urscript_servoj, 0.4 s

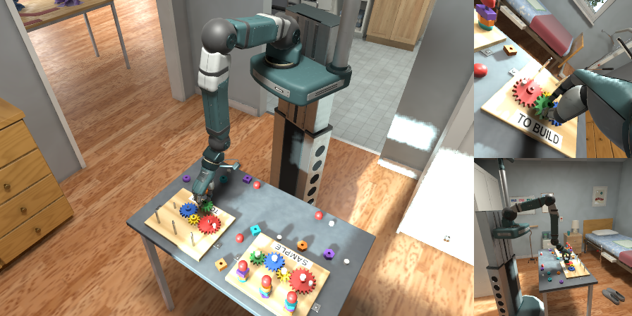R joints -15 68 113 -39 0, 509 138 89, 0 0 -100, 97 26 0, 9, tips 15 30 124, 15 63 126, 7 45 63. Torso joints 859. Base. Camera 852 863 1020, -42 -61 -67, -82 57 -2
servoj([-0.2663, 1.1928, 1.9780, -0.6720, 0.0081])
rq_move(231)
set_thumb([0.015, 0.030, 0.124])
set_index([0.015, 0.063, 0.126])
set_middle([0.007, 0.045, 0.063])
set_torso([0.859])
set_base([0.000, 0.000, 0.0000])

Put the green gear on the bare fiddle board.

servoj([-0.0902, 1.1966, 1.8335, -0.5308, -0.0047])
rq_move(255)
set_thumb([0.016, 0.042, 0.121])
set_index([0.018, 0.048, 0.121])
set_middle([0.007, 0.045, 0.064])
set_base([0.000, 0.000, 0.0003])
